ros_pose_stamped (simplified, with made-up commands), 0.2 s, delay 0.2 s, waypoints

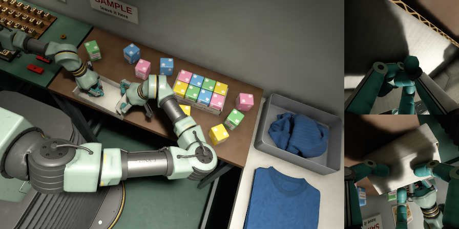R 406 -190 65, 4 58 -81, -50 72 48, 44, tips 0 -31 133, 27 14 132, -26 15 132. L 410 -60 -6, -1 -43 -90, 83 -52 23, 35, tips 0 -32 98, -16 8 123, 15 21 106. Base. Camera 5 -469 907, 44 8 -90, 36 -93 9
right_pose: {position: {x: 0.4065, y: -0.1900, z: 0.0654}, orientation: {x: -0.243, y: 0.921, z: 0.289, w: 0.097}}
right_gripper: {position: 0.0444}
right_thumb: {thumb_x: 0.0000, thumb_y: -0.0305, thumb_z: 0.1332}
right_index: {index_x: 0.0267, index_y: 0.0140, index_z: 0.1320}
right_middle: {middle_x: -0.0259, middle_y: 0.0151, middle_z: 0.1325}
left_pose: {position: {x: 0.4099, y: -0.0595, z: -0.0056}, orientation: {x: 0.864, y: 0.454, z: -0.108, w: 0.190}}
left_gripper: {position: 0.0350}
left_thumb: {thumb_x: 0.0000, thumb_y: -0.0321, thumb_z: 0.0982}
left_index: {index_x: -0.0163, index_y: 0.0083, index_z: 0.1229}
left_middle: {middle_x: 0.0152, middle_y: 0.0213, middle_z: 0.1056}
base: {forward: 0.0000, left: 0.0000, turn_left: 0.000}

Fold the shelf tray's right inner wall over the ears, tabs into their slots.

right_pose: {position: {x: 0.4051, y: -0.1868, z: 0.0408}, orientation: {x: 0.006, y: 0.972, z: 0.236, w: 0.015}}
right_gripper: {position: 0.0452}
right_thumb: {thumb_x: 0.0000, thumb_y: -0.0307, thumb_z: 0.1331}
right_index: {index_x: 0.0248, index_y: 0.0153, index_z: 0.1324}
right_middle: {middle_x: -0.0261, middle_y: 0.0153, middle_z: 0.1326}
left_pose: {position: {x: 0.4068, y: -0.0576, z: -0.0245}, orientation: {x: 0.862, y: 0.457, z: -0.114, w: 0.185}}
left_gripper: {position: 0.0201}
left_thumb: {thumb_x: 0.0000, thumb_y: -0.0082, thumb_z: 0.1303}
left_index: {index_x: 0.0146, index_y: -0.0199, index_z: 0.0290}
left_middle: {middle_x: 0.0007, middle_y: 0.0053, middle_z: 0.0266}
base: {forward: 0.0003, left: -0.0002, turn_left: 0.000}
